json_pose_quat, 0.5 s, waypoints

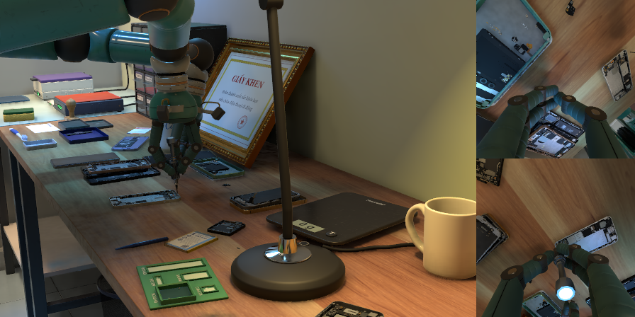R 499 -115 71, 1 -1 -100, -84 54 -1, 3, tips 0 -9 145, 12 9 146, -12 13 145. L 563 41 37, -28 -12 -95, -70 -65 29, 0, tips 0 6 145, 12 -4 146, -12 -3 146. Base. Camera 71 -1256 391, 43 87 -25, 89 -45 -2
{"right": {"position": [0.499, -0.115, 0.071], "rotation": [0.002, -0.479, 0.878, -0.005], "gripper": 0.003, "thumb": [0.000, -0.009, 0.145], "index": [0.012, 0.009, 0.146], "middle": [-0.012, 0.013, 0.145]}, "left": {"position": [0.563, 0.041, 0.037], "rotation": [0.113, 0.903, -0.401, -0.104], "gripper": 0.000, "thumb": [0.000, 0.006, 0.145], "index": [0.012, -0.004, 0.146], "middle": [-0.012, -0.003, 0.146]}, "base": [0.000, 0.000, 0.000]}

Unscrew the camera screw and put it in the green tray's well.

{"right": {"position": [0.495, -0.113, 0.072], "rotation": [0.003, 0.009, 1.000, 0.000], "gripper": 0.000, "thumb": [0.000, 0.012, 0.133], "index": [0.012, -0.002, 0.141], "middle": [-0.012, -0.009, 0.135]}, "left": {"position": [0.563, 0.042, 0.038], "thumb": [0.000, 0.004, 0.144], "index": [0.012, -0.002, 0.145], "middle": [-0.012, -0.002, 0.146]}}
